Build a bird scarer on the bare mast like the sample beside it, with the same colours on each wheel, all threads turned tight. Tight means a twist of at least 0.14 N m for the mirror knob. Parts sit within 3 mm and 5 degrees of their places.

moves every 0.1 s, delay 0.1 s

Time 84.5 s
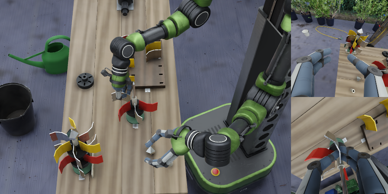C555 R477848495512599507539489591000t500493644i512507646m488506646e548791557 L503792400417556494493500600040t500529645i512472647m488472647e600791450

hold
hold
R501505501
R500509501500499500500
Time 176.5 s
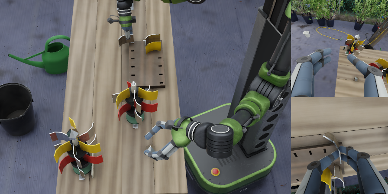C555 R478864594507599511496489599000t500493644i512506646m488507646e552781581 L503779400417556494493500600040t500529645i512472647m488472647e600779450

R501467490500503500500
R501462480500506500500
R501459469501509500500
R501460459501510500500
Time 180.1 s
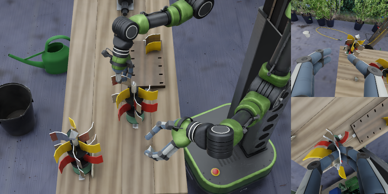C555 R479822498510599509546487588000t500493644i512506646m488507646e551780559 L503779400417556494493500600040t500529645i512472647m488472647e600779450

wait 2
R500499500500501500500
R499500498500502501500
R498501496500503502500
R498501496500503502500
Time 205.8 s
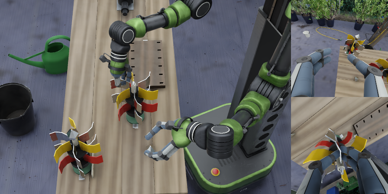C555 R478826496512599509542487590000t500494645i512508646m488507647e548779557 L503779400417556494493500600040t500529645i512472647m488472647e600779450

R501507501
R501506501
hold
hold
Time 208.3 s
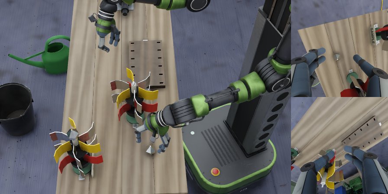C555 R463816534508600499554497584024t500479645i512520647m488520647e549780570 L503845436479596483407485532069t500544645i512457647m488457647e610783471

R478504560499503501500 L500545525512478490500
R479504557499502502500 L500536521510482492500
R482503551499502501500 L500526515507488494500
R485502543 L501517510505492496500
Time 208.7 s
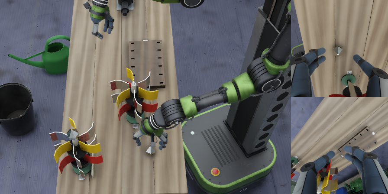C555 R454818556507600497557499582024t500479645i512520647m488520647e545779574 L503863446496600495400496502069t500544645i512457647m488457647e603782470

R490501531500501501500
R494501521
R497500511
hold
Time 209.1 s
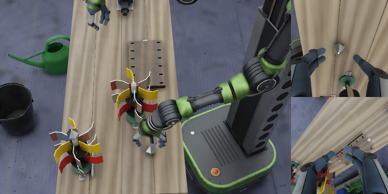C555 R450819568506600496558500581024t500479645i512520647m488520647e542778577 L503867448500600500400500495070t500544645i512457647m488457647e600782469

L501500500
R501499500
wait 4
R502498498 L502499499
hold
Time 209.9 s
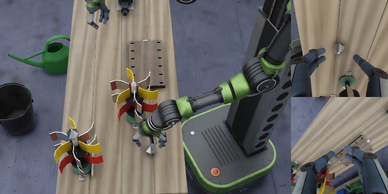C555 R449819569506600496558500581024t500479645i512520647m488520647e541778578 L503867448500600500400500495070t500544645i512457647m488457647e600782469

hold
hold
hold
L501502499t500495500i500505500m500505500
L501505499
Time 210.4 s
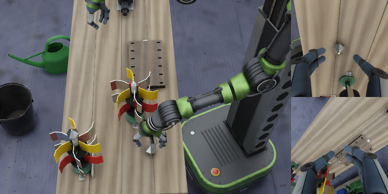C555 R449819569506600496558500581024t500479645i512520647m488520647e541778578 L503867448500600500400500495070t500544645i512457647m488457647e600782469

L501510499t500495500i500505500
L502514499t500495500i500505500m500505500
L501517499501500500500t500495500i500505500m500505500
L502518499t500495500i500505500m500505500
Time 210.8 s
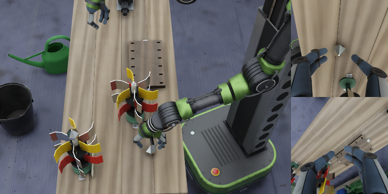C555 R449819569506600496558500581024t500479645i512520647m488520647e541778578 L503870448500600500400500495059t500538645i512462647m488462647e599781469

L501518500t500495500i500505500m500505500
L502516500t500495500i500505500m500505500
L501512500t500495500i500505500m500506500
L501509500t500495500i500505500m500506500
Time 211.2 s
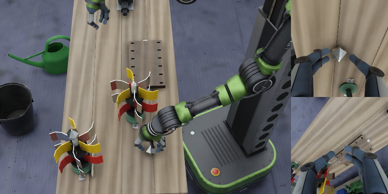C555 R449819569506600496558500581024t500479645i512520647m488520647e541778578 L503876448500600501400500495047t500532646i512468647m488468647e595781468

Lt500495500i500505500m500506500
Lt500495500i500506500m500506500
Lt500495500i500506500m500506500
Lt500500499i500502500m500501500
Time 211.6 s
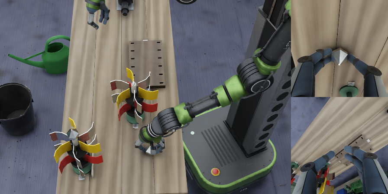C555 R449819569506600496558500581024t500479645i512520647m488520647e541778578 L503878448500600501400500495036t500527646i512473647m488474647e594780468

Lt500494498i500504498m500505498
Lt500487496i500509497m500509497
L501498500t500482494i500512496m500513496
L501495500
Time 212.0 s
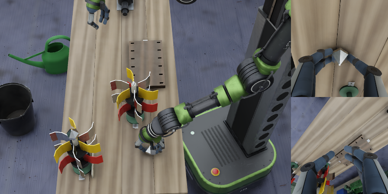C555 R449819569506600496558500581024t500479645i512520647m488520647e541778578 L503879448500600501400500495034t500526645i512475646m488476647e594780468

L501489500t500484495i500512497m500513496
R502499500 L501481500
L501469501500502500500
L501457502500504500500
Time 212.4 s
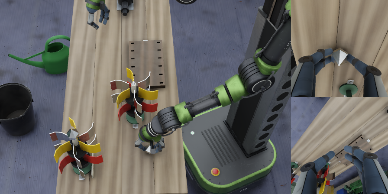C555 R449819569506600496558500581024t500479645i512520647m488520647e541778578 L503876448500600501400500495032t500525645i512475646m488476647e596781468

L501447503500506500500
L501441504500508500500
L500438506500509500500
L499437508500509500500
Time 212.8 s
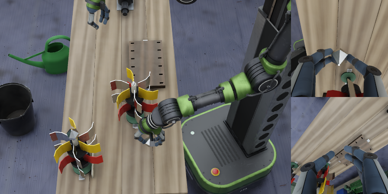C555 R449819569506600496558500581024t500479645i512520647m488520647e541778578 L503863449500600500400500499032t500525645i512475646m488476647e602782470

L498438510500510500500
L498439512500511500500
L497440515500513500500
L496441519500514500500
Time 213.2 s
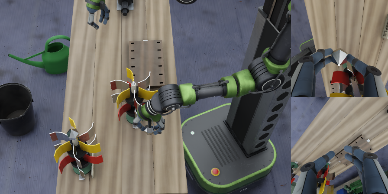C555 R449819569506600496558500581024t500479645i512520647m488520647e541778578 L502840452500600500401500512032t500525645i512475646m488476647e604783471

L493444523500515499500
L492448528500515499500
L489454532500516499500
L487459537500516500500
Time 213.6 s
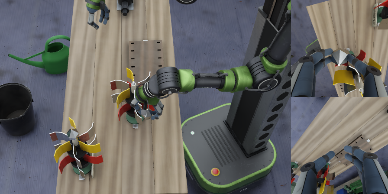C555 R449819569506600496558500581024t500479645i512520647m488520647e541778578 L500822459500600500404500528032t500525645i512475646m488476647e601782471

L485464542501517500500
L482468546501516500500
L481471548501516500500
L480475549500514500500
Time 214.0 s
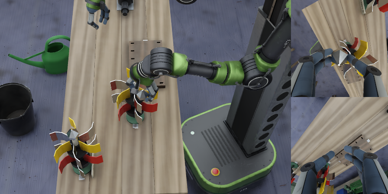C555 R449819569506600496558500581024t500479645i512520647m488520647e541778578 L495810472500600500411500545032t500525645i512475646m488476647e593780472

L482479544500513500500
L485483537500510500500
L489488527501507500500
L493492518501505500500
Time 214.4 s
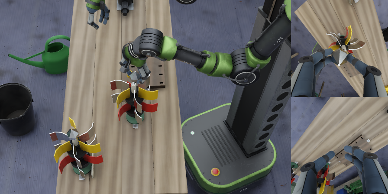C555 R449819569506600496558500581024t500479645i512520647m488520647e541778578 L488803487500600499418501558032t500525645i512475646m488476647e584777475

L497495510
L499497505
hold
hold
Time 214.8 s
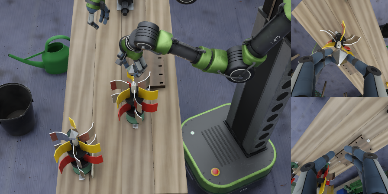C555 R449819569506600496558500581024t500479645i512520647m488520647e542778578 L486801492500600500421500561032t500525645i512475646m488476647e581776476

hold
L502502499
L502507499
L503515498499500499500
L503521498
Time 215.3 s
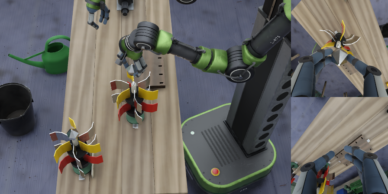C555 R449819569506600496558500581024t500479645i512520647m488520647e542778578 L486801492500600500421500561032t500525645i512475646m488476647e581776476

L503525498499500499500
L503526499
L502523499
L502519499500500499500
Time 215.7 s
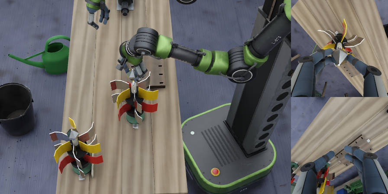C555 R449819569506600496558500581024t500479645i512520647m488520647e541778578 L487809491502600499421502561032t500525645i512475646m488476647e583777476

L502515499
L502512499500500500500
L501508500
L501505500t500485496i500513496
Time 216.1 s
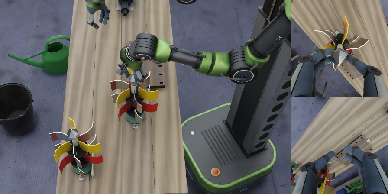C555 R449819569506600496558500581024t500479645i512520647m488520647e541778578 L487815491503600499421503561032t500525645i512475646m488476647e584777476

hold
hold
hold
L501500499500519500500
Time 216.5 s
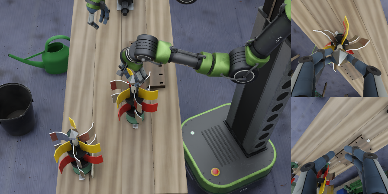C555 R449819569506600496558500581024t500479645i512520647m488520647e541778578 L487816491502600499421503561032t500525645i512475646m488475647e584777476

L501501499500539500500
L501501499500554500500
L500501499500560500500
L500500498500562500500
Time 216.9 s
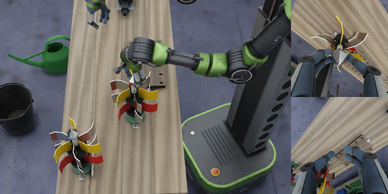C555 R449819569506600496558500581024t500479645i512520647m488520647e541778578 L487816491502600498444503583032t500525645i512475646m488476647e581776475

L500500498501559500500
L500500499501543500500
hold
L500500498500510500500
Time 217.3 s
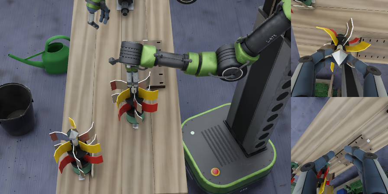C555 R449819569506600496558500581024t500479645i512520647m488520647e541778578 L487816491500600497505503600032t500525645i512475646m488476646e572771474

hold
hold
hold
Lt500492498i500506498m500507498
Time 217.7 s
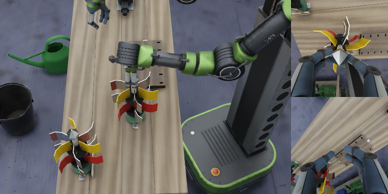C555 R449818569506600496558500581024t500479645i512520647m488520647e541778578 L487816491500600498514502599032t500525645i512476646m488476646e570771474

Lt500501500i500501500m500501500
Lt500501500i500498500m500498500
L500500499t500502500i500497500m500497500
Lt500503500i500495500m500496500
Lt500507500i500492500m500491500
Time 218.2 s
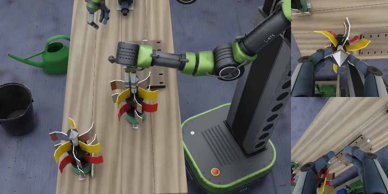C555 R449819569506600496558500581024t500479645i512520647m488520647e541778578 L486817491500600498514502599038t500529645i512474646m488474647e570770474

Lt500516500i500485500m500484500
Lt500523500i500478500m500479500
Lt500523500i500473500m500476500
Lt500526500i500476500m500472500
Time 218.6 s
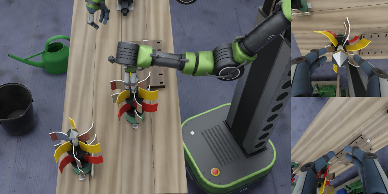C555 R449819569506600496558500581024t500479645i512520647m488520647e542778578 L486817491500600497513503599073t500547646i512456647m488457647e570771474

Lt500523500i500476500m500478500
Lm500486500
Lm500494500
Lt500504500i500496500m500494500
